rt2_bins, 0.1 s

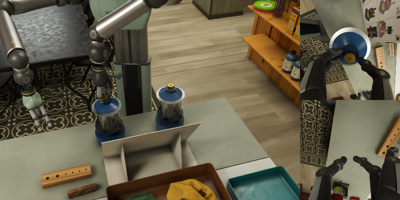R 532 -353 203, 0 0 -100, 75 66 0, 15, tips 0 -17 145, 23 96 135, 0 16 147, -23 103 129. L 448 -54 275, 0 0 -100, 100 -4 0, 41, tips 0 29 145, 23 -26 146, 0 -30 146, -23 -101 131. Base. Camera 1528 268 1146, -77 -8 -63, -8 100 -2

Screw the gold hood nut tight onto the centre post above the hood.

0 128 128 128 128 128 128 225 128 128 128 128 128 128 128 128 128 128 128 128 128 128 128 128 128 128 180 128 128 128 128 128 128 128 128 128 128 128 128 128 128 128
